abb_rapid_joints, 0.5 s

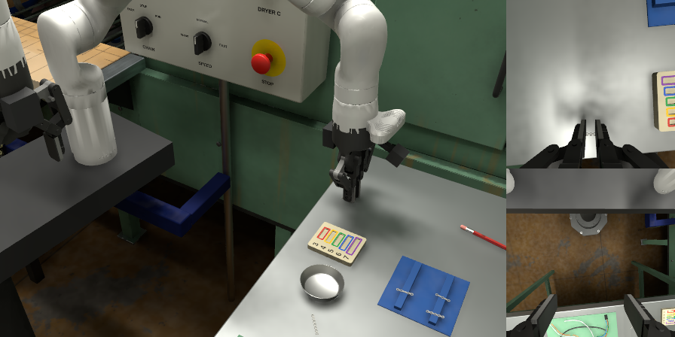R joints 49 24 1 78 0 78 132, 375 27 1036, 0 0 -100, 0 100 0, 85. L joints -2 48 30 87 -32 49 -138, 593 501 806, 9 0 -100, 2 -100 0, 13. Camera 917 -212 1443, -48 62 -62, 79 61 0
T_ROB_R: MoveAbsJ [48.7,23.6,0.5,78.4,-0.2,78.0,131.9], vmax, fine, tool0;
T_ROB_R: g_MoveTo 85.3;
T_ROB_L: MoveAbsJ [-1.5,47.5,29.8,87.3,-31.7,48.7,-138.4], vmax, fine, tool0;
T_ROB_L: g_MoveTo 12.6;

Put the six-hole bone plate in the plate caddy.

T_ROB_L: MoveAbsJ [-4.8,46.1,25.2,88.9,-28.9,47.3,-124.0], vmax, fine, tool0;
